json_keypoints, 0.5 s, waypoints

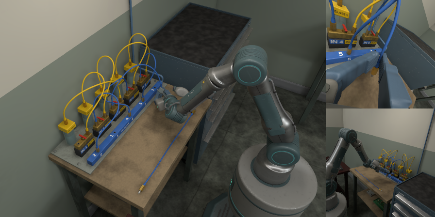R 621 -104 126, 60 -73 -32, -69 -68 24, 7. Base. Camera 175 866 1051, 30 -65 -70, -90 -44 3
{"arm": {"points": [548.6, -16.2, 164.6, 630.3, -94.8, 122.9, 611.8, -112.9, 129.3]}, "base": [0.0, 0.0, 0.000]}

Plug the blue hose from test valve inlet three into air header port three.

{"arm": {"points": [607.6, -122.9, 135.6, 708.4, -187.7, 122.7, 696.0, -204.0, 124.4]}, "base": [0.0, 0.1, 0.000]}
